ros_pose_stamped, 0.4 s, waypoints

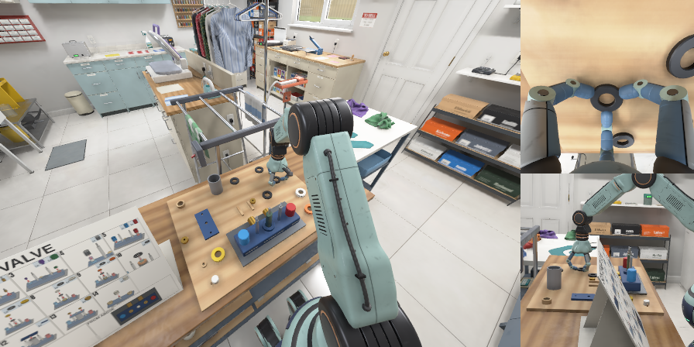R 500 -225 11, -1 0 -100, 51 86 0, 38, tips 0 -28 132, 24 13 131, -23 12 131. Base. Camera 43 165 634, 60 -39 -69, -55 -84 0
pose: {position: {x: 0.4996, y: -0.2254, z: 0.0107}, orientation: {x: -0.264, y: -0.964, z: 0.001, w: 0.003}}
gripper: {position: 0.0384}
thumb: {thumb_x: 0.0000, thumb_y: -0.0284, thumb_z: 0.1320}
index: {index_x: 0.0237, index_y: 0.0128, index_z: 0.1312}
middle: {middle_x: -0.0232, middle_y: 0.0125, middle_z: 0.1312}
base: {forward: 0.0000, left: 0.0000, turn_left: 0.000}

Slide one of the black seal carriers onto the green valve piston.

pose: {position: {x: 0.4716, y: -0.1952, z: 0.0507}, orientation: {x: -0.265, y: -0.964, z: 0.001, w: 0.004}}
gripper: {position: 0.0239}
thumb: {thumb_x: 0.0000, thumb_y: -0.0189, thumb_z: 0.1281}
index: {index_x: 0.0088, index_y: 0.0057, index_z: 0.1233}
middle: {middle_x: -0.0084, middle_y: 0.0054, middle_z: 0.1233}
base: {forward: 0.0002, left: -0.0002, turn_left: 0.000}
